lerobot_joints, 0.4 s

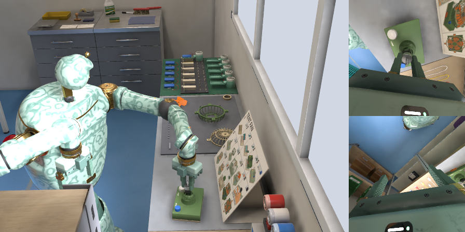R joints 147 61 -104 125 -101 123 -159, 379 -260 277, 0 0 -100, 0 100 0, 110. L joints 101 11 -84 62 124 -117 -5, 615 69 115, 0 1 -100, 100 -10 0, 25. Torso joints 231. Base. Camera 1203 -938 1113, -46 73 -50, 86 52 -3
{"right_j1.pos": 146.7, "right_j2.pos": 61.0, "right_j3.pos": -103.5, "right_j4.pos": 124.6, "right_j5.pos": -101.1, "right_j6.pos": 123.0, "right_j7.pos": -159.0, "right_grip.pos": 100, "left_j1.pos": 101.2, "left_j2.pos": 11.0, "left_j3.pos": -83.8, "left_j4.pos": 62.4, "left_j5.pos": 124.3, "left_j6.pos": -116.5, "left_j7.pos": -5.4, "left_grip.pos": 23, "t1.pos": 231.2, "forward.pos": 0.0, "left.pos": 0.0, "turn_left.pos": 0.0}

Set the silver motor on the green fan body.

{"right_j1.pos": 146.7, "right_j2.pos": 61.0, "right_j3.pos": -103.5, "right_j4.pos": 124.6, "right_j5.pos": -101.0, "right_j6.pos": 123.0, "right_j7.pos": -159.0, "right_grip.pos": 100, "left_j1.pos": 101.0, "left_j2.pos": 11.0, "left_j3.pos": -83.8, "left_j4.pos": 62.2, "left_j5.pos": 123.9, "left_j6.pos": -116.2, "left_j7.pos": -5.9, "left_grip.pos": 0, "t1.pos": 231.2, "forward.pos": 0.0, "left.pos": 0.0, "turn_left.pos": 0.0}
